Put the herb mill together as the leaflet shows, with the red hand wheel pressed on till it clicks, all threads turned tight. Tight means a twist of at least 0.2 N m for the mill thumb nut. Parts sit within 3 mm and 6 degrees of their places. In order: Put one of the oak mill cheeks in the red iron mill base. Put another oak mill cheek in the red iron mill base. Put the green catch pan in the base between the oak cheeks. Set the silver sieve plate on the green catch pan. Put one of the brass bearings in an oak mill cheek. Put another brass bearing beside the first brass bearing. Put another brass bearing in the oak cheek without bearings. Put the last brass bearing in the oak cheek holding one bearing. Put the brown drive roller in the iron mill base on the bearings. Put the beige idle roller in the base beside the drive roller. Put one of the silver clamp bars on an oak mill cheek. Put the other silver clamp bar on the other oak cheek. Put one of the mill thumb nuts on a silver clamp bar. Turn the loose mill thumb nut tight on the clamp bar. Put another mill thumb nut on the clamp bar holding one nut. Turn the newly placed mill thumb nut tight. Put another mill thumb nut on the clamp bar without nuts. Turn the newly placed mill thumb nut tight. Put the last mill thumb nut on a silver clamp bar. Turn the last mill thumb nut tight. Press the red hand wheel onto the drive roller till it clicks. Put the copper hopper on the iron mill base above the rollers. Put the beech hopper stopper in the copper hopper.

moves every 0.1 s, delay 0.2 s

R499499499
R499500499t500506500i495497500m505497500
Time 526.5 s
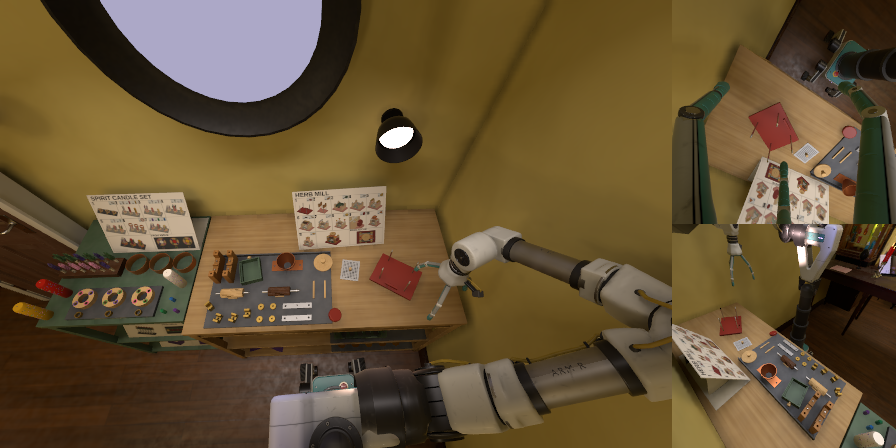C557 R583720327500600500400500492175t500404700i583548700m417548700e621596265

R499503499t500512500i490494500m510494500
Rt500512500i490494500m510494500
Rt500511500i491495500m509495500
R498500499t500511500i490495500m510495500
R498500499t500511500i490495500m510495500
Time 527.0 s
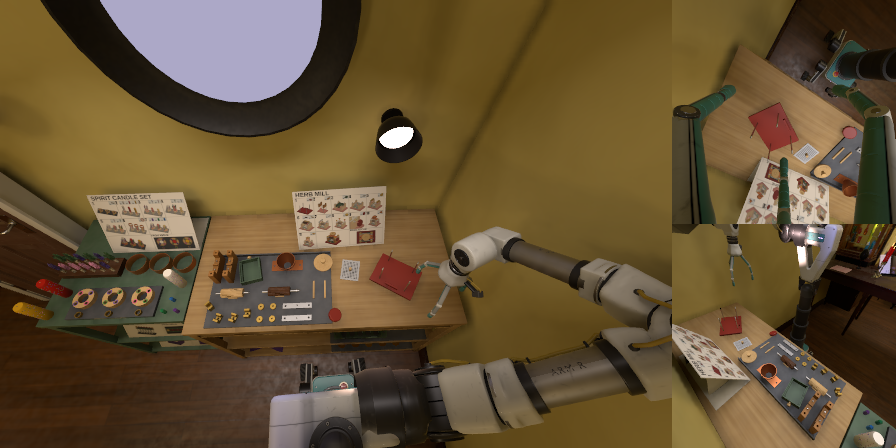C557 R583721327500600500400500492157t500415700i574542700m426542700e621596265

Rt500511500i491495500m509495500
Rt500511500i491494500m509494500
Rt500511500i491494500m509494500
Rt500511500i490494500m510494500
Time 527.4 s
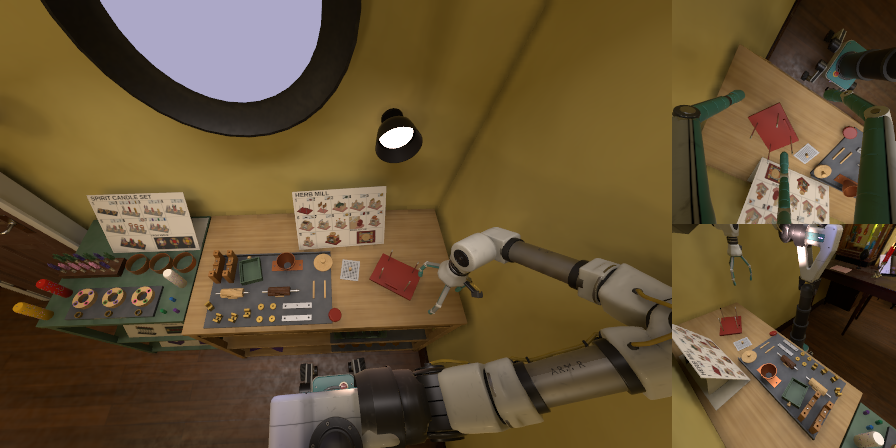C557 R583722327500600500400500492130t500429700i562536700m438536700e621596266

Rt500511500i490494500m510494500
R498498498t500511500i490494500m510494500
Rt500511500i490494500m510494500
R498497498t500512500i490494500m510494500
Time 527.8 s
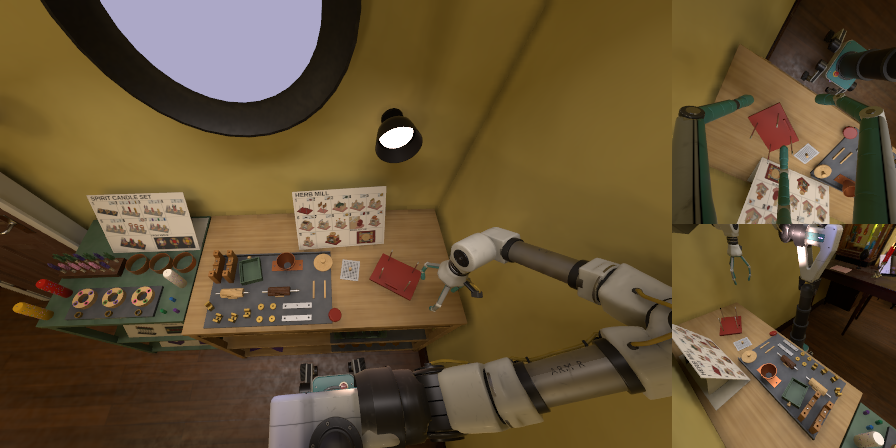C557 R583722327500600500400500492106t500442700i552530700m448530700e621596266

R498498498t500512500i490494500m510494500
Rt500512500i489494500m511494500
Rt500505500i490494500m510494500
Rt500506500i495498500m505498500
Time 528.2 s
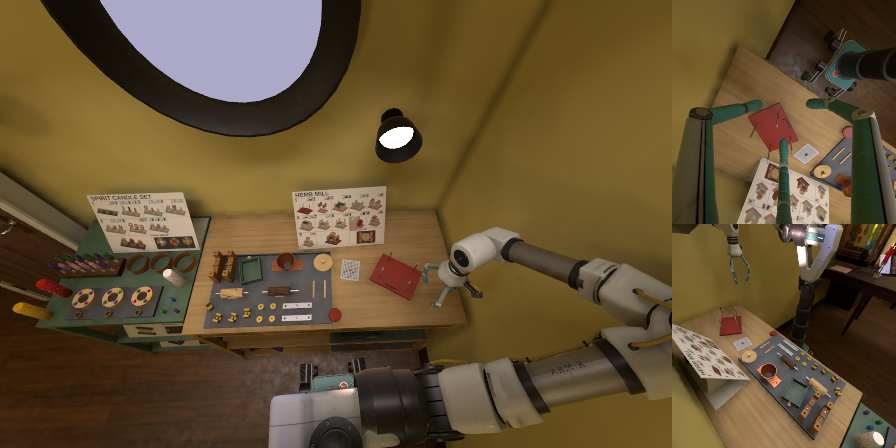C557 R583721327500600500400500492076t500457700i539522700m461522700e621596265

Rt500502499i498499499m502499499
Rt500512498i489494497m511494497 B500503500
Rt500503499i495497499m505497499 B500512500
Rt500509498i488493497m512493497 B501524500
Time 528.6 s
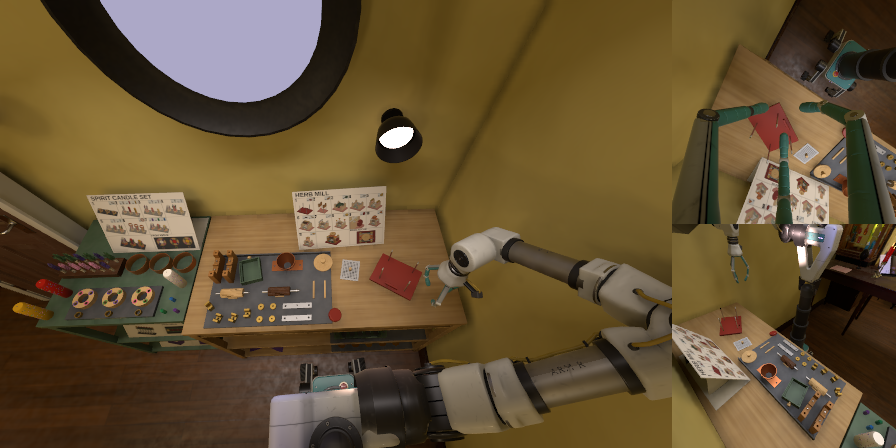C557 R583721326500600500400500492054t500467700i529517700m471517700e621596265

Rt500495501i505503502m495503502 B501537500
B501548500
B501557500
B502563500
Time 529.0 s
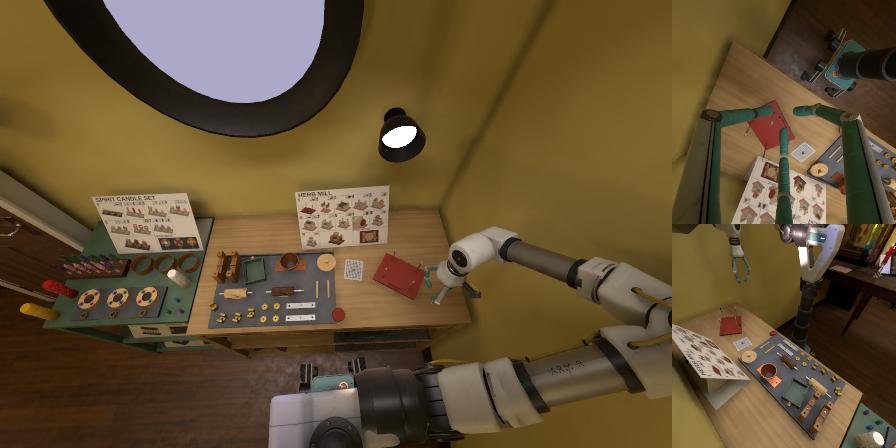C557 R579722326499600500400499492034t500475698i519511697m481511697e615595266

B502567500
B502568500
B502567500
B502563500
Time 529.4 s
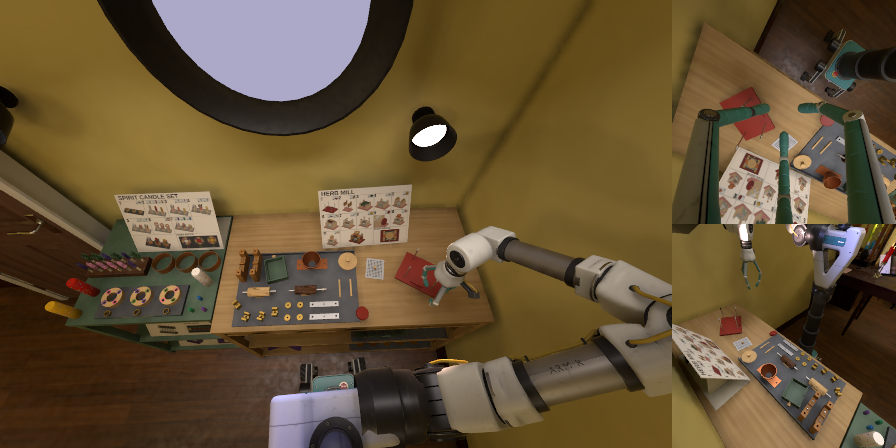C557 R579721326500600500400500492050t500469699i527516700m473516700e614595266

B502558500
B501551500
B501543500
B501532500
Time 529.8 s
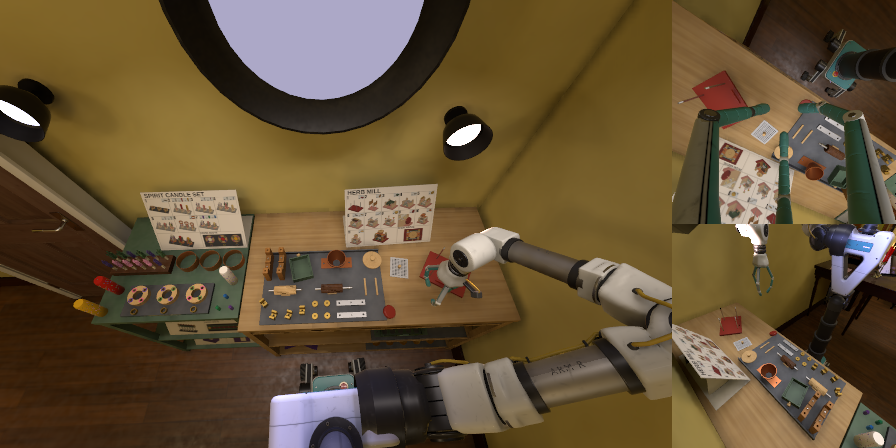C557 R583721326500600500400500492050t500469699i527516700m473516700e623596265

B501519500
hold
hold
hold
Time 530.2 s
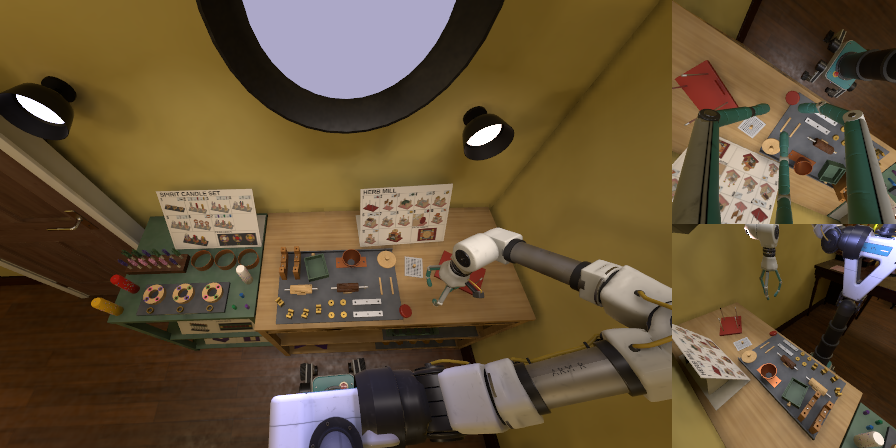C557 R586721327500600500400500492050t500469699i527516700m473516700e626597265

hold
hold
hold
hold
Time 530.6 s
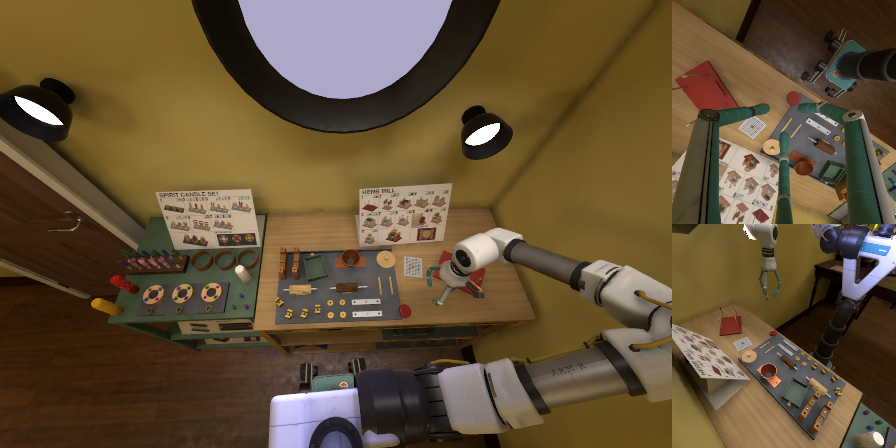C557 R585722327500600500400500492050t500469699i527516700m473516700e623597265

hold
hold
hold
hold
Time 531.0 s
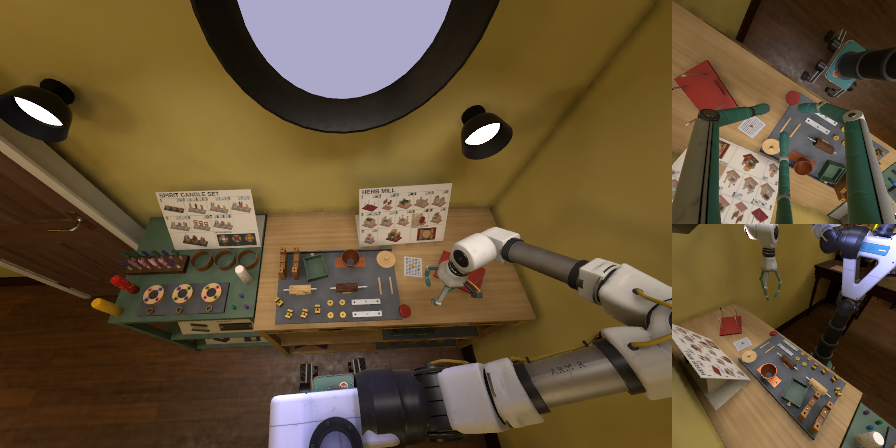C557 R583721326500600500400500492050t500469699i527516700m473516700e621596265

hold
hold
R499499500501501501500
R500500502501502502500
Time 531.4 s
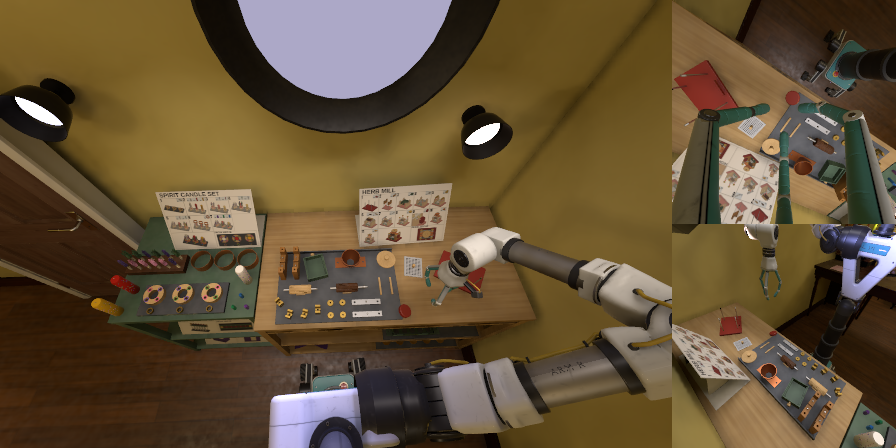C557 R583721326500600500400500492050t500469699i527516700m473516700e621596265

R501501504502503503500e512515492
R502502507502504504500e515520492
R502503509502505506500e518525490
R502505511503506507500e520528489
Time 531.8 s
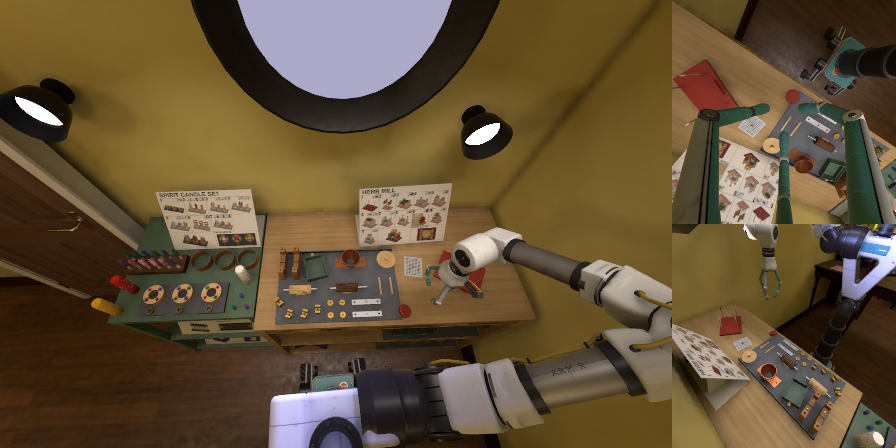C557 R583722327498600501400498494050t500469699i527516700m473516700e623597264

R501506512503507508500e521533488
R501508514503508509500e523538488
R500510516503508510500e524544488
R498512518503508512500e524549490
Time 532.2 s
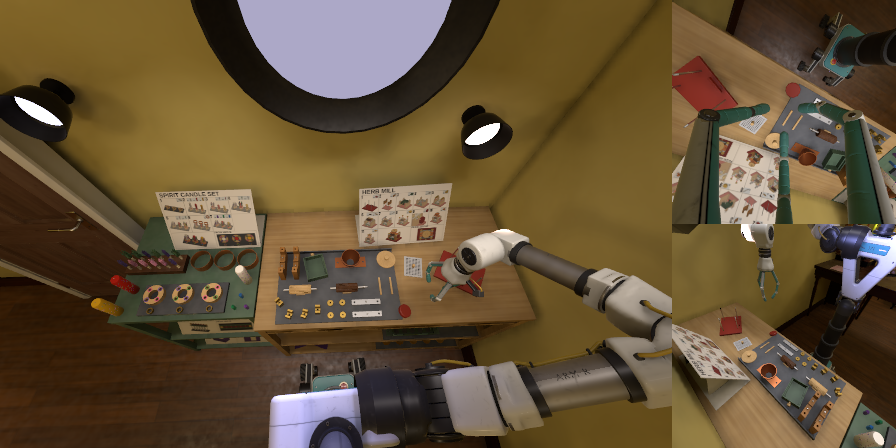C557 R584723331492600504400492499050t500469699i527516700m473516700e628605262

R495515519503508513500e523554491
R492517521503508514500e521558494
R488519523502508515500e519563498
R482521525502507516500e515565503
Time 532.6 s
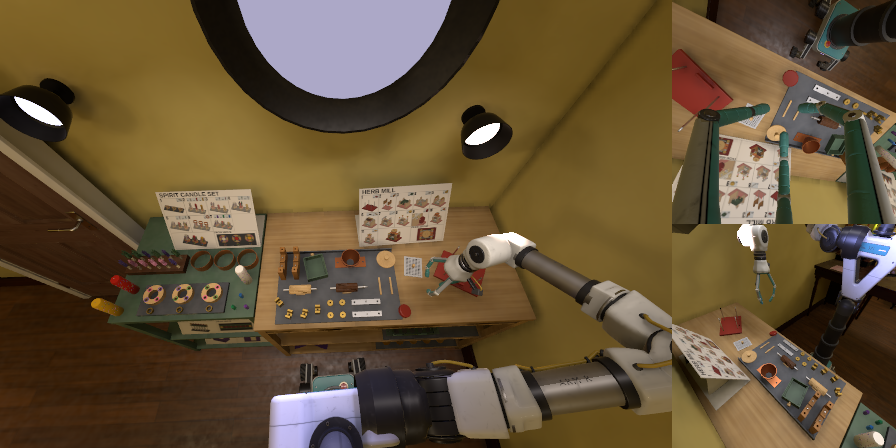C557 R583727336480598508402480508050t500469699i527516700m473516700e635618259

R476523527501506516500e512569508
R469525529501505517500e507572515
R462525531500504517500
R454525533500502517500
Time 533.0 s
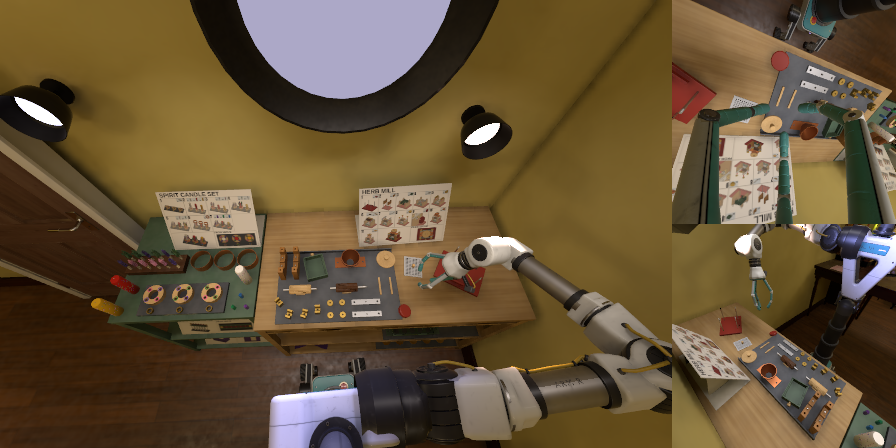C557 R578733344465593512408463515050t500469699i527516700m473516700e640638259

R445524534499500517500e490568534
R437522534499498516500e483567541
R428519534498496516500e477563546
R420516534498494515500e470559552
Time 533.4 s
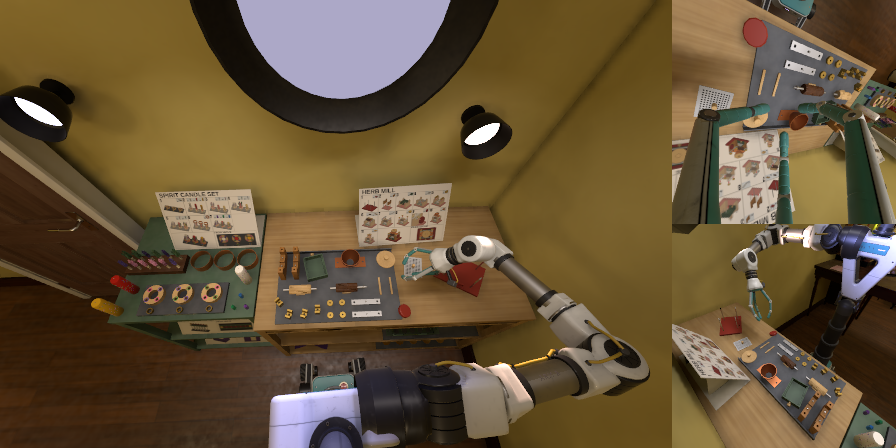C557 R567739353451586513416449517050t500469699i527516700m473516700e639661267

R413512532498493514500e464553556
R407507530498491512500e458547559
R403502526498489510500e452539562
R401499522498488507500e446531564
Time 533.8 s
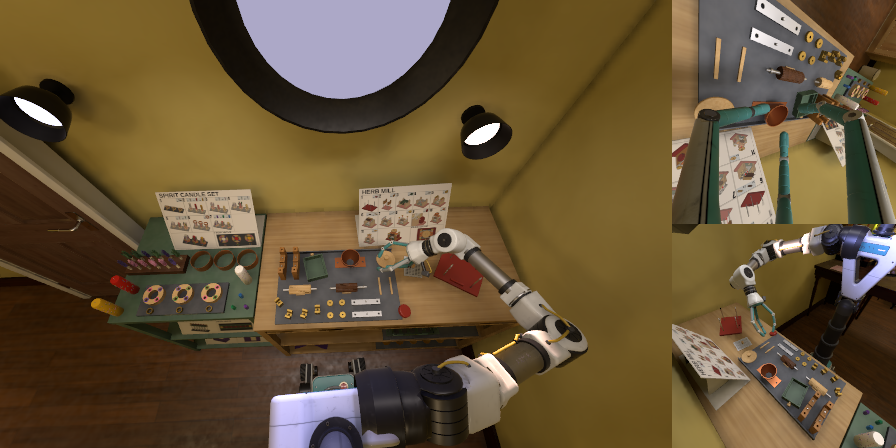C557 R541746365435575507426434515050t500469699i527516700m473516700e631681282

R401498516496488503500e441521566
R404498511494489497500e437512566
R409499506493489492500e434501565
R416498503493490488500e432492562
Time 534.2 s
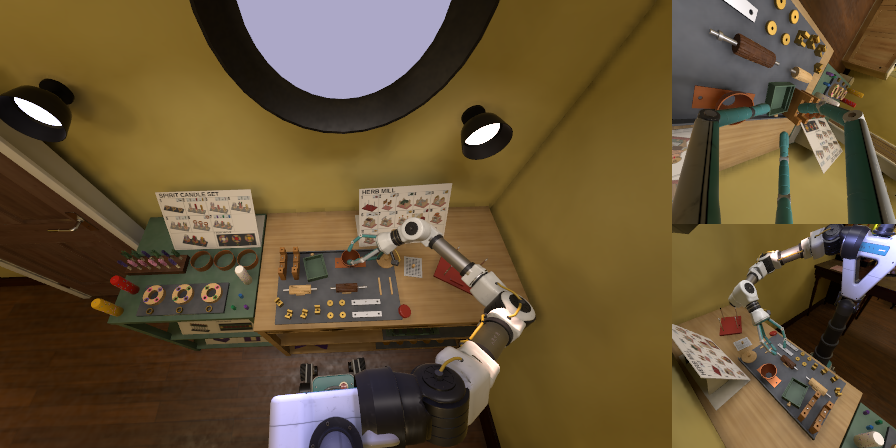C557 R511746372428569496431428508050t500469699i527516700m473516700e615692302

R423497501495491485500e431483558
R429494500497492482500
R436492499499493480500
R442490500501494479500
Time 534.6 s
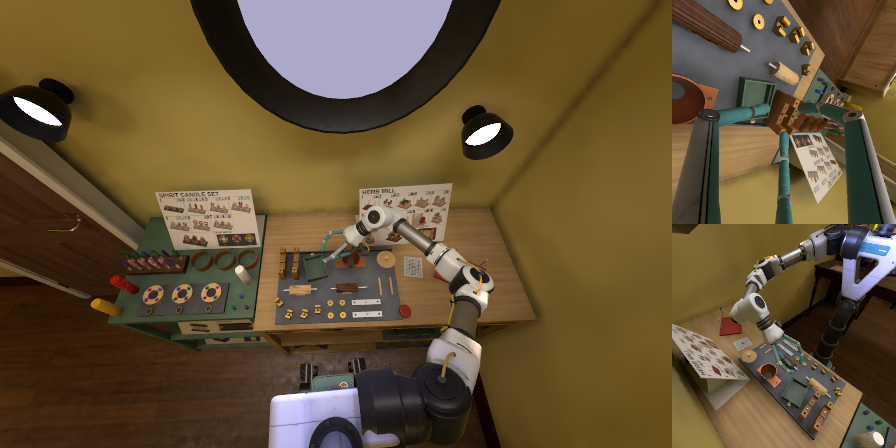C557 R486747372436574483424435506050t500469699i527516700m473516700e595691322

R449489500503495478500e432463536
R455488502505497478500e435459530
R461486503506498479500e438459524
R467485504508499480500e443460518
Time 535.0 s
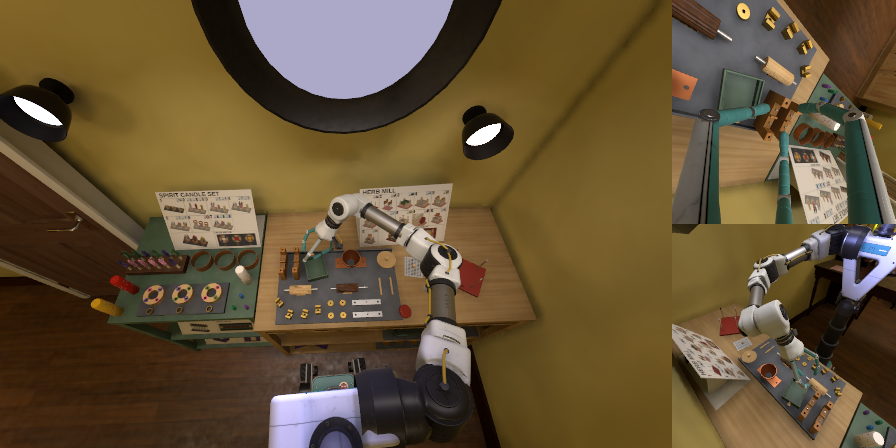C557 R470746372451584478413450501050t500469699i527516700m473516700e574683336

R472484505508500481500e446462513
R477484506509500482500
R480484506509501483500
R483484506509501485500
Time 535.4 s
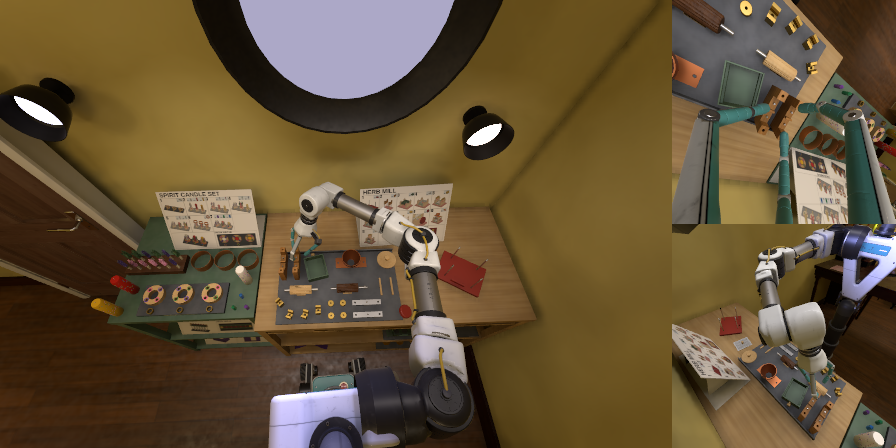C557 R460742374474595483404473496050t500469699i527516700m473516700e556670342

R486484505509502487500
R489485505509502489500
R491487504507502491500e475480499
R493490503506501493500e480484499
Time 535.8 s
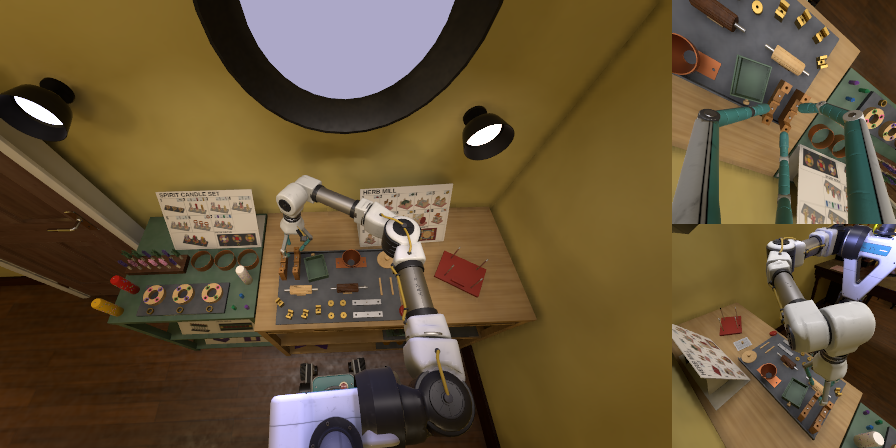C557 R456738377490599492401490495050t500469699i527516700m473516700e543661344

R495492502504501495500e485489499
Re492492499
R498496500
hold
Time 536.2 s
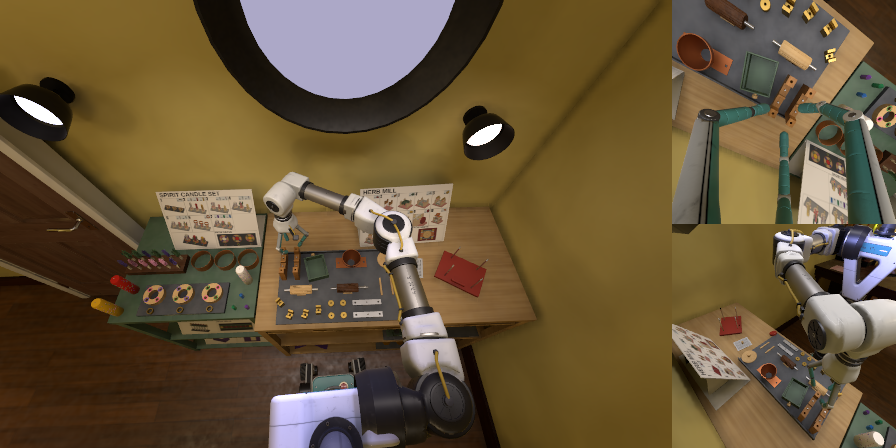C557 R454735379499600499400499496050t500469699i527516700m473516700e536655344

hold
hold
R499507499
R499516499
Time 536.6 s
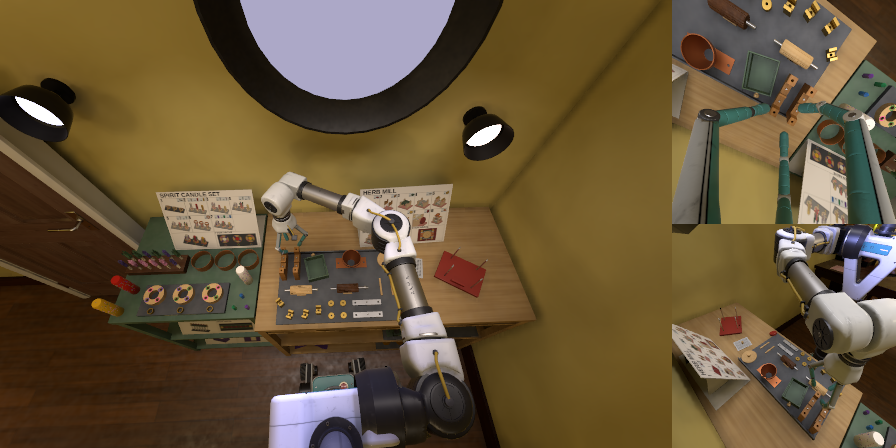C557 R454735379500600500400500497050t500469699i527516700m473516700e535654344

R499528499
R499537499
R499546498
R499552498
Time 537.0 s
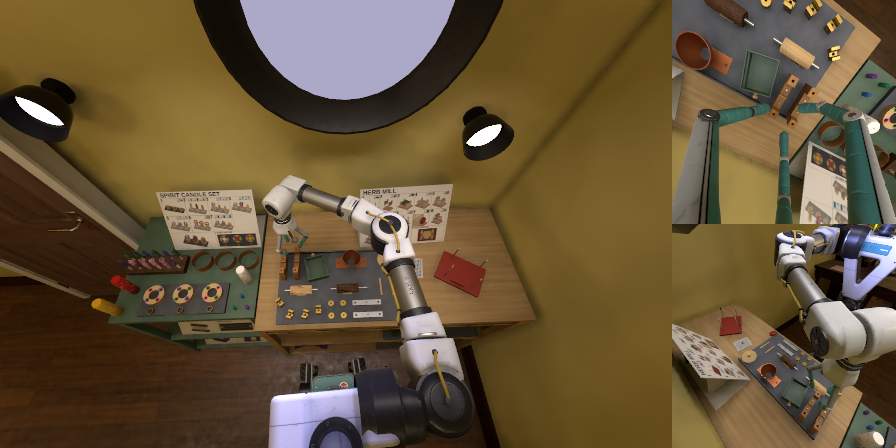C557 R454739380500600500400500497050t500469699i527516700m473516700e535656344

R499553498
R500550499501500500500
R499543498
R500537499
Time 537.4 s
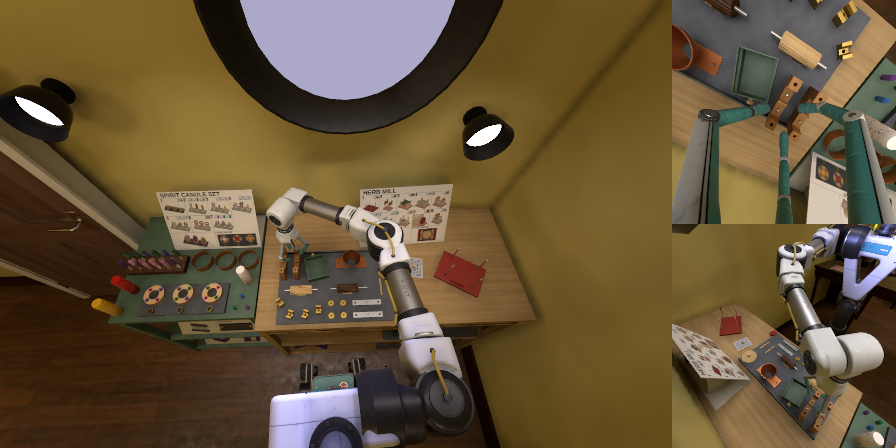C557 R454756379500600499400500497050t500469699i527516700m473516700e533665343

R499529499
R499522498
R499513499
hold
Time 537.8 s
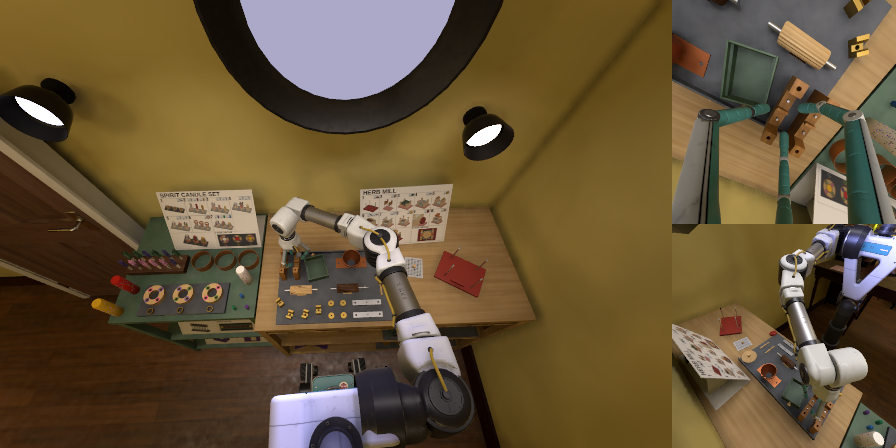C557 R454767379500600500400500497050t500469699i527516700m473516700e532671341

hold
hold
hold
R499506499
R499512499
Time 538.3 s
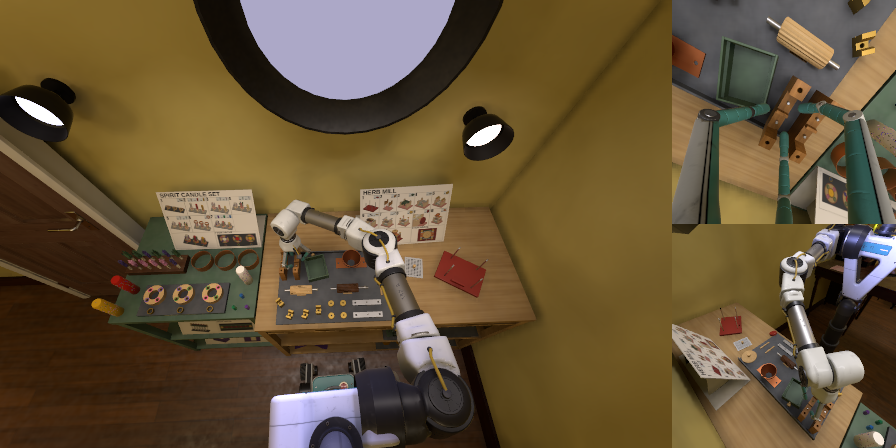C557 R454770379500600500400500497050t500469699i527516700m473516700e531673341

R499519499
R499520500
R499519499
R499515499
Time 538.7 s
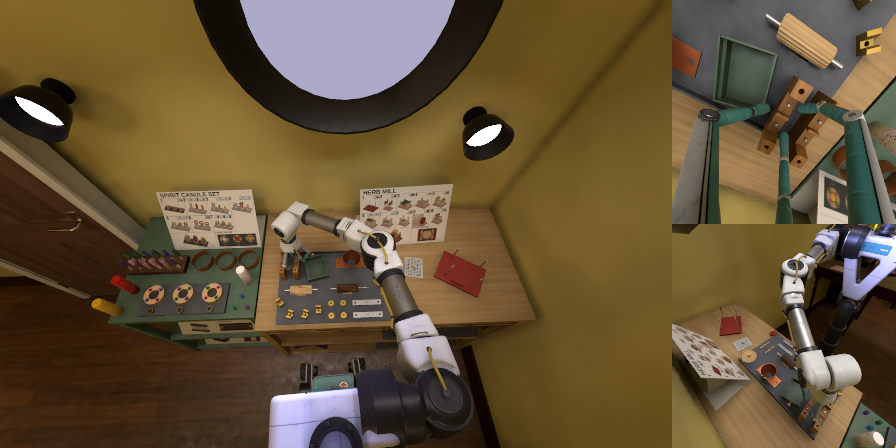C557 R454774380500600500400500497050t500469699i527516700m473516700e530675340

hold
hold
hold
hold
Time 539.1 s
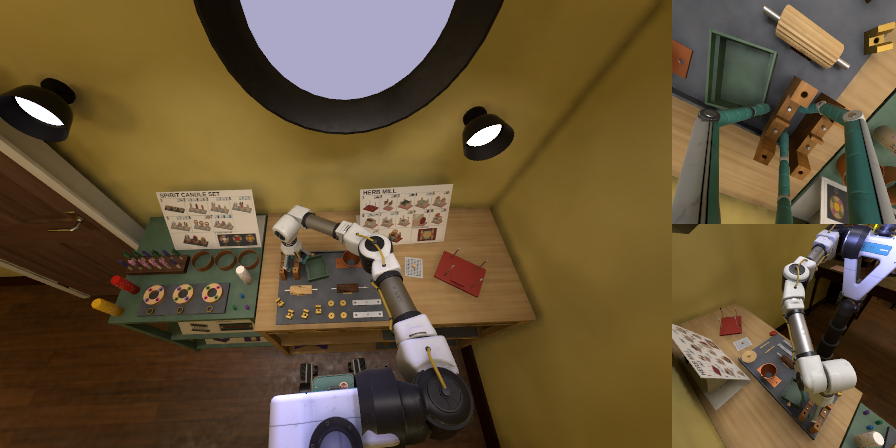C557 R454778380500600500400500497050t500469699i527516700m473516700e529678339

hold
Rt500510502i492495500m508495500
hold
Rt500511502
Rt500514499
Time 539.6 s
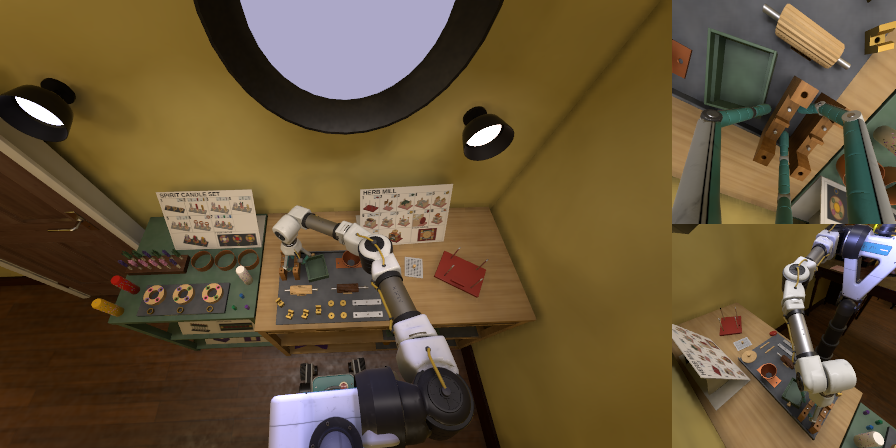C557 R454779380500600500400500497041t500474701i523514700m477514700e529678339

Rt500516498
Rt500518496i499498499m501498499
Rt500520494i498495498m502495498
Rt500522492i498490497m502490497
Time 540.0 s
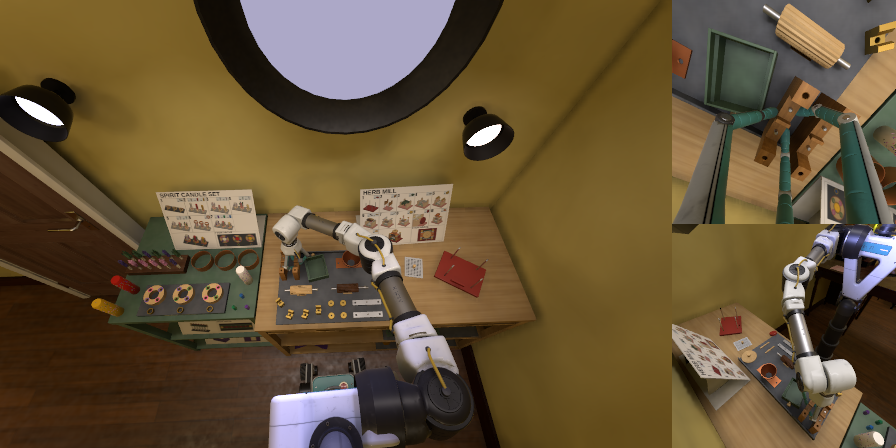C557 R454779380500600500400500497031t500484702i520514700m480515700e529678339

Rt500523492i497485497m503485497
Rt500523491i497480496m503480496
hold
hold
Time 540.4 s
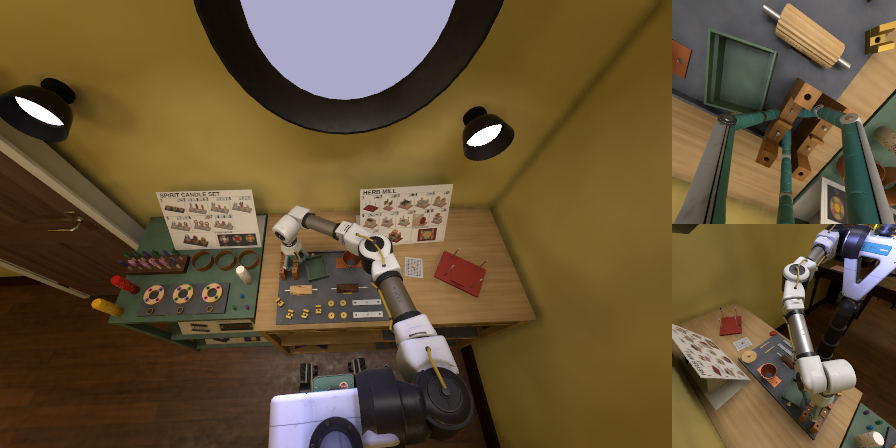C557 R454779380500600500400500497030t500487701i520516699m480516699e529678339

R500490499
R501480498
R507467498
R516459497500501500500
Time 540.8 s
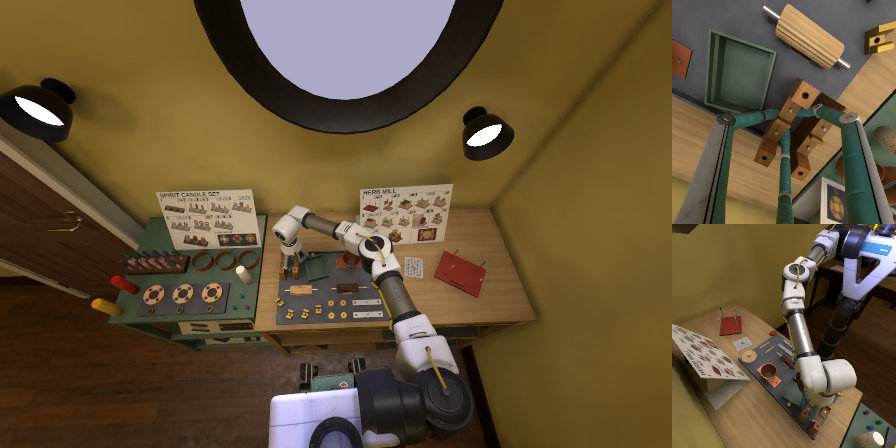C557 R454778380500600500400500497029t500485701i520514699m480514699e529678339

R536460496500502500500
R554465495500503500500
R572474494499505499500
R581480493499506499500
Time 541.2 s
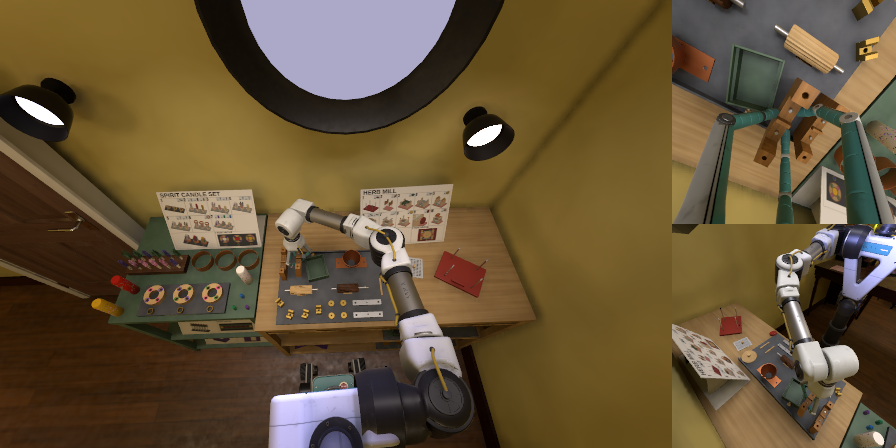C557 R460767379500600500400500498029t500485701i520514699m480514699e537672342

R586484492499507499500
R587485492499507499500
R587486492499508499500
R587486491499508499500
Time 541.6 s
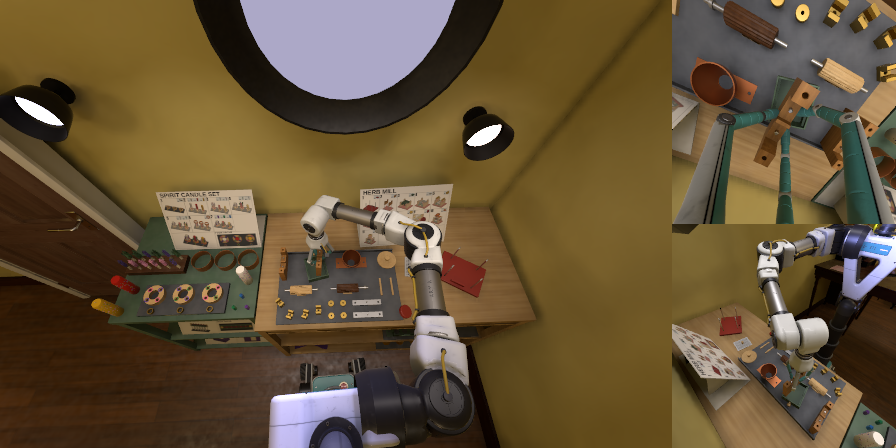C557 R484761377500600501400500504029t500485701i520514699m480514699e560666342

R587486492499508499500
R587486492499507499500
R588487492499507499500
R588487491500507500500e568489458
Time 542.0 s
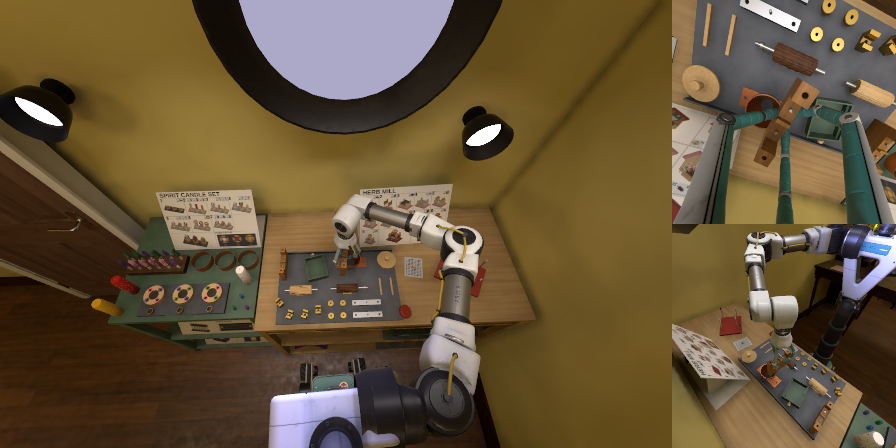C557 R511757375500600500401500512029t500485701i520514699m480514699e584663336

R588487491500508500500e564488455
R587486491500508499500
R587486492499508499500
R587486493499507499500
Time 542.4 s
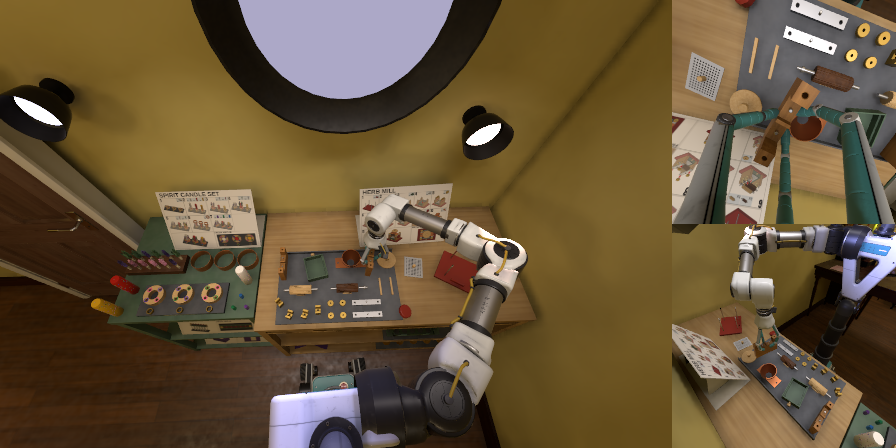C557 R538753373500600500402500520029t500485701i520514699m480514699e605659324

R587486492499507499500
R587486492500507499500
R587486492500508499500e535495450
R588486492500508499500e531494451
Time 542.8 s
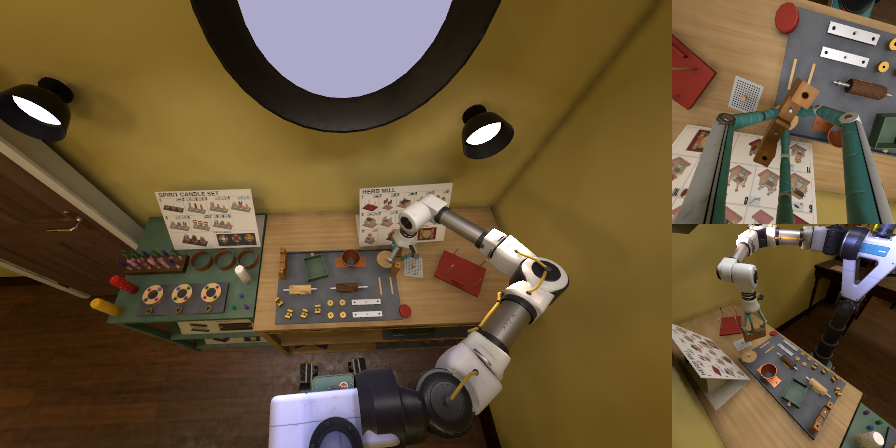C557 R565749371501600499404501528029t500485701i520514699m480514699e620656309

R588486492500508499500e526494455
R588486492500507499500
R587487492500507499500
R587486492500507499500
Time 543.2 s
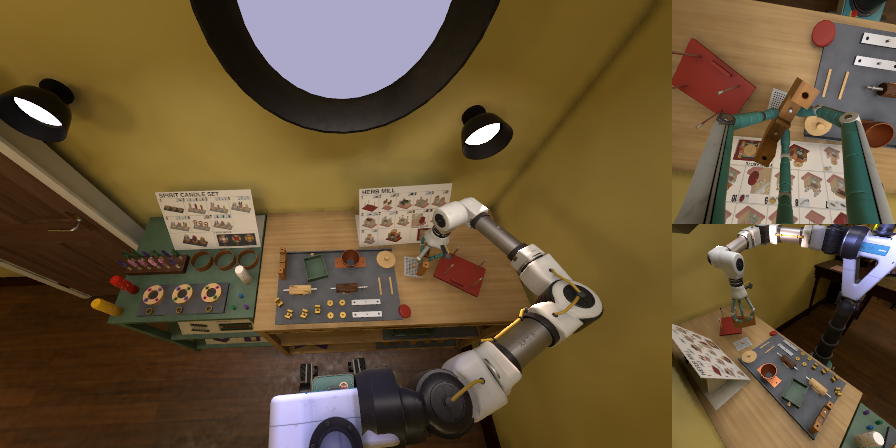C557 R592745370501600499407501535029t500485701i520514699m480514699e630655294

R587486492500508499500
R586486492500508499500
R583486492500507499500
R578488492500506499500
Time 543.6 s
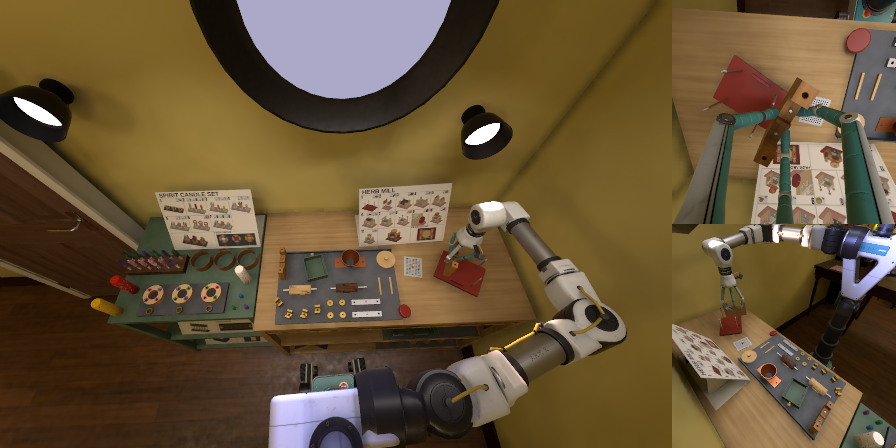C557 R619742368501600499410502543029t500485701i520514699m480514699e635654283

R570491492500505499500
R561496494
R547506495
R533515496
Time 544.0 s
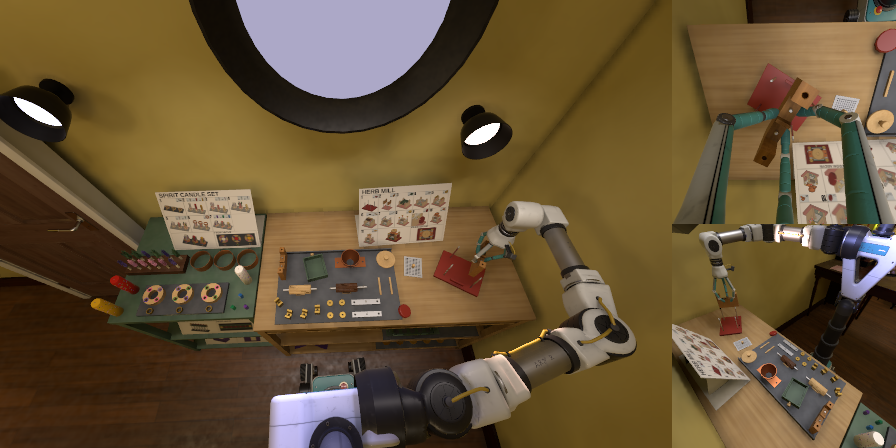C557 R642739366501600499413502548029t500485701i520514699m480514699e637654278

R518520497500501499500
R509519498
R502513498
R500506498
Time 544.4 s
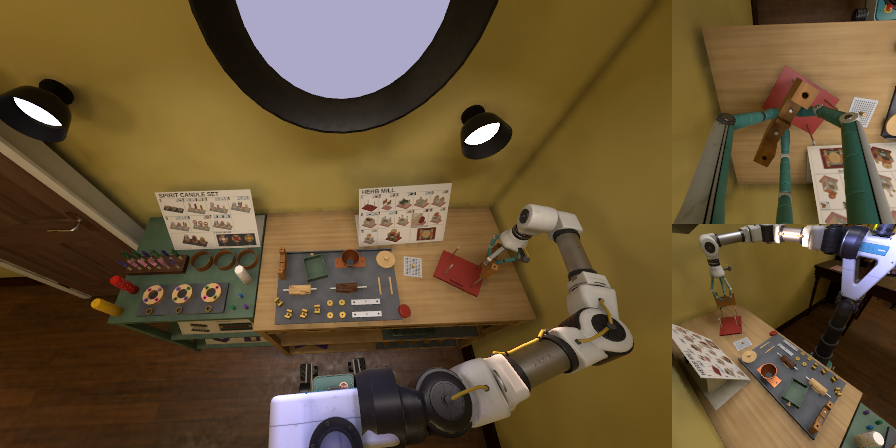C557 R653744365501600498413502549029t500485701i520514699m480514699e636655278

hold
hold
hold
hold
hold
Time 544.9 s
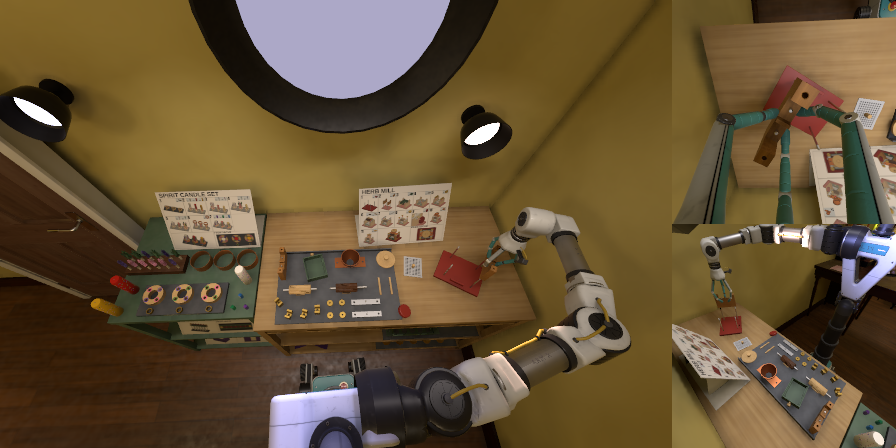C557 R654746365502600498413502550029t500485701i520514699m480514699e636656279

R497497499
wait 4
R498499499500500499500
R497501500500500498500
R496503500499500497500
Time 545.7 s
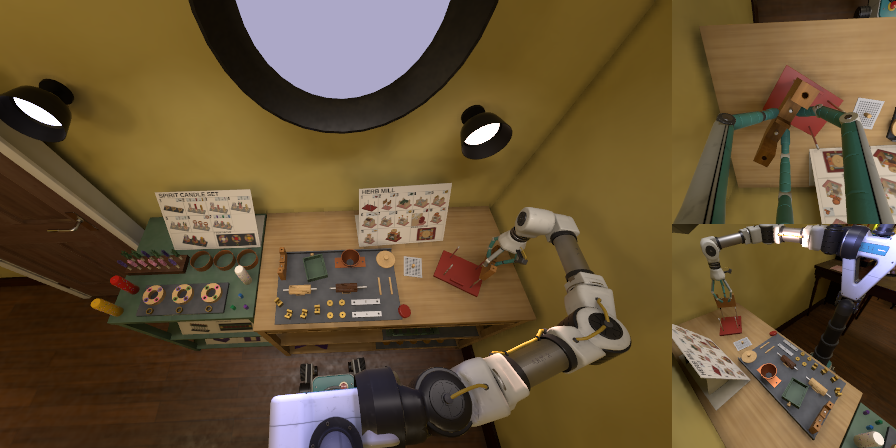C557 R653746365502600498413502550029t500485701i520514699m480514699e636656279

R497504499e498500508
R497505499e498498507
R498505499
R499506498
